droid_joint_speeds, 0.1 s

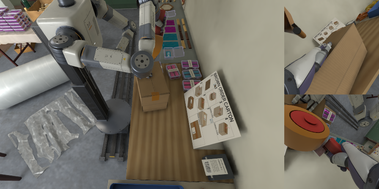R joints 80 12 -63 104 -118 91 101, 543 70 1269, 86 9 -50, -47 53 -71, 0, tips 51 70 101, 17 34 80, 5 31 78, -8 25 75, -17 26 77. L joints 41 25 -102 124 -21 -81 84, 357 -43 955, 32 -15 -94, -85 39 -35, 29, tips 56 -104 74, 27 -143 97, 4 -153 102, -17 -144 99, -40 -123 85. Torso joints 853. Base. Camera 433 -711 1719, -5 56 -82, 100 3 -5

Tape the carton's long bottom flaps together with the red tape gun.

[-0.24, 0.62, 0.71, 0.23, 0.87, -0.08, -0.39, 1.00, 0.000, 0.000, 0.000, 0.000, 0.000, 0.000, 0.000, 0.000, 0.000, 0.000, 0.000, 0.000, 0.000, 0.000, 0.000, 0.00, 0.00, 0.00, 0.00, 0.00, 0.00, 0.00, 0.85, 0.000, 0.000, 0.000, 0.000, 0.000, 0.000, 0.000, 0.000, 0.000, 0.000, 0.000, 0.000, 0.000, 0.000, 0.000, 0.000, 0.000, 0.000, 0.00]
